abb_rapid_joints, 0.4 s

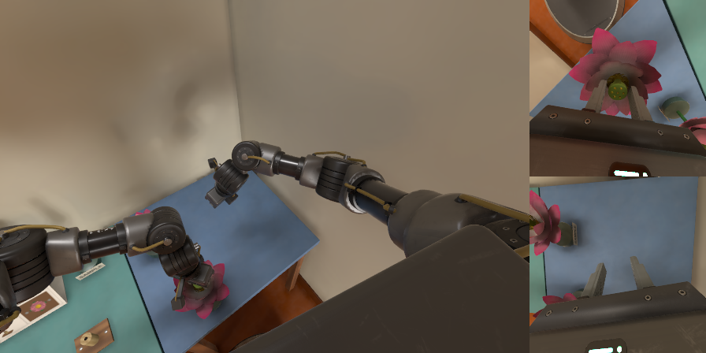R joints 51 16 -62 78 -62 -47 -84, 605 -77 966, 38 18 -91, 42 -91 0, 44. L joints 65 8 -107 93 -71 -26 134, 390 64 898, 0 0 -100, 64 77 0, 39. Torso joints 945. Base. Head -24 50. Camera 121 -32 1637, 59 -26 -77, -41 -91 0
T_ROB_R: MoveAbsJ [51.0,15.9,-62.4,77.5,-62.2,-47.3,-84.1], vmax, fine, tool0;
T_ROB_R: g_MoveTo 43.9;
T_ROB_L: MoveAbsJ [64.5,8.4,-106.9,92.9,-70.7,-26.0,134.4], vmax, fine, tool0;
T_ROB_L: g_MoveTo 39.1;
Set_torso [945.2];
Set_base [0.0,0.0,0.0];
Set_head [-24.1,50.0];

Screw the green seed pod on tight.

T_ROB_L: MoveAbsJ [64.5,8.3,-106.8,92.8,-70.7,-26.0,134.3], vmax, fine, tool0;
T_ROB_L: g_MoveTo 0.1;
Set_head [-24.0,50.1];
